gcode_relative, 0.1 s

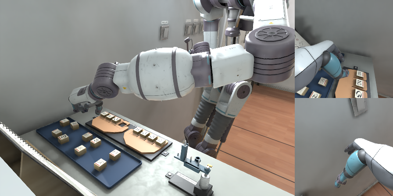R 335 -85 145, 82 -3 -58, -4 -100 0, 119, tips 21 -14 152, 30 130 154, 6 130 155. L 712 253 74, -17 -47 -86, -94 35 0, 22, tips 21 -29 153, 22 -87 155, 9 -54 92. Base. Camera 684 1030 474, -23 -88 -41, -97 23 4

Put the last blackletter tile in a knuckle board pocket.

T2 G91 G1 X5.3 Y0.6 Z0.3 A0.8 B-0.4 C-3.8 S21.7
